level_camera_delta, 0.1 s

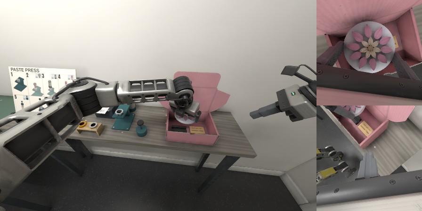R 345 261 271, -44 84 33, 60 0 80, 0. L 130 357 370, 26 90 35, 81 0 -59, 108. Base. Head 6 39. Camera 474, 0 63 78, 100 0 0

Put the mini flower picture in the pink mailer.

R500500500500500500501 L523521497500501500487 B500500500
